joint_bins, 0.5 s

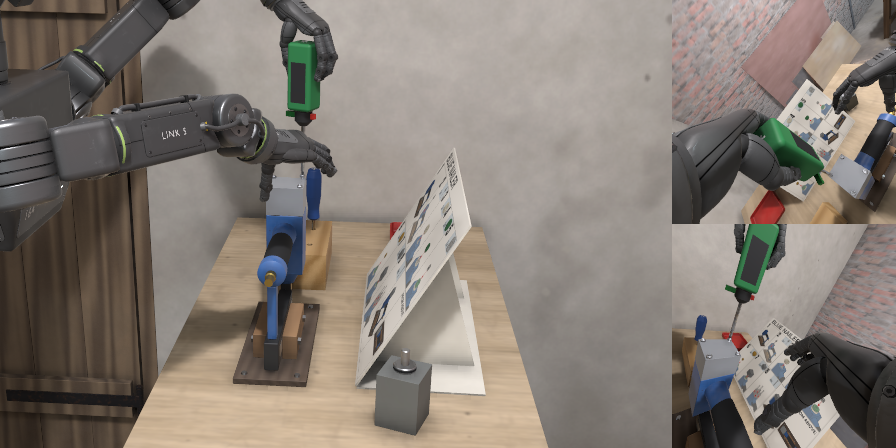R joints 113 51 -105 113 93 -28 35, 522 -50 1094, 7 47 -88, 77 54 35, 81, tips 13 -10 103, 18 89 104, 3 90 105, -11 90 102, -24 88 86. L joints 140 37 -109 93 111 -69 35, 520 111 1224, -2 -3 -100, -94 34 1, 36, tips 12 -17 104, 18 -65 105, 4 -66 105, -11 -56 102, -23 -60 92. Torso joints 676. Base. Camera 661 -1251 1463, -6 94 -34, 100 7 2

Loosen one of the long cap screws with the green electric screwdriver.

129 129 128 130 127 128 130 255 128 128 128 128 128 128 128 128 128 128 128 128 128 128 128 131 120 133 118 133 121 128 66 128 128 128 128 128 128 128 128 128 128 129 128 128 128 128 128 128 128 128
